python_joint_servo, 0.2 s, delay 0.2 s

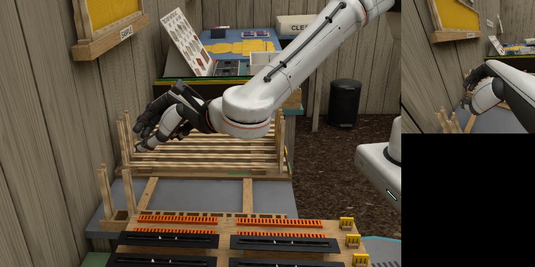R joints -26 31 90 -101 82 145, 792 87 187, 75 -19 -63, -3 -97 25, 33, tips 21 39 176, 34 94 178, 9 94 178, -14 57 93, -31 55 85. Torso joints 402. Base. Camera 703 847 537, -5 -91 -42, -100 8 -5
arm.servo_j([-0.457, 0.544, 1.569, -1.769, 1.433, 2.522])
arm.gripper.move(0.033)
arm.move_thumb(0.021, 0.039, 0.176)
arm.move_index(0.034, 0.094, 0.178)
arm.move_middle(0.009, 0.094, 0.178)
arm.move_ring(-0.014, 0.057, 0.093)
arm.move_little(-0.031, 0.055, 0.085)
torso.move(0.402)
base.move(0.000, 0.000, 0.000)

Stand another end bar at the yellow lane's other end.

arm.servo_j([-0.556, 0.662, 1.427, -1.755, 1.540, 2.484])
arm.move_thumb(0.021, 0.040, 0.176)
arm.move_middle(0.008, 0.094, 0.178)
arm.move_little(-0.030, 0.055, 0.085)
